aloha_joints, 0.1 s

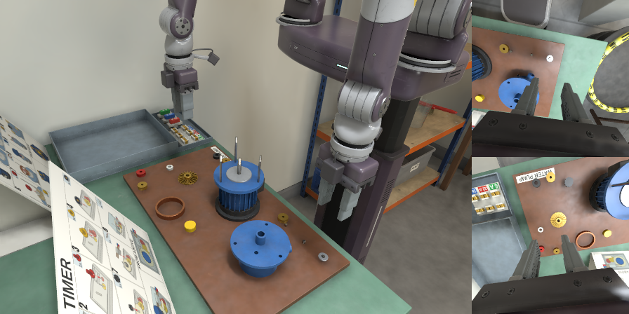R joints 1 40 20 102 1 19 -2, 434 -195 222, -1 1 -100, 0 100 1, 38. L joints 14 41 20 121 0 -2 -14, 340 260 194, 0 0 -100, 0 100 0, 40. Torso joints 937. Base. Camera 784 547 639, -48 -67 -57, -83 56 3
[0.248, 0.708, 0.341, 2.116, 0.001, -0.027, -0.250, 0.43, 0.019, 0.696, 0.344, 1.780, 0.017, 0.331, -0.034, 0.41, 0.937, 0.000, 0.000, 0.000]

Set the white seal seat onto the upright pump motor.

[0.246, 0.919, 0.314, 2.086, 0.001, -0.185, -0.247, 0.43, 0.078, 0.857, 0.354, 1.653, 0.000, 0.278, -0.078, 0.41, 0.936, 0.000, 0.000, 0.000]
